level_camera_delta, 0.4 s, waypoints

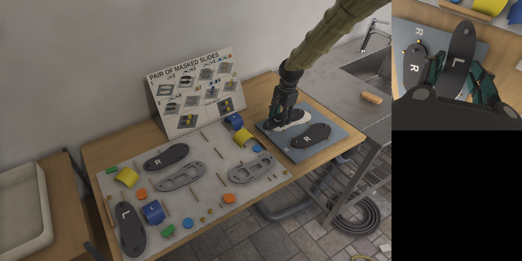R 304 764 804, -2 100 -1, -45 0 89, 58. Base. Camera 853, -5 71 70, 100 7 0

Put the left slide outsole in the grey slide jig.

R552518544501500499497 B500500500
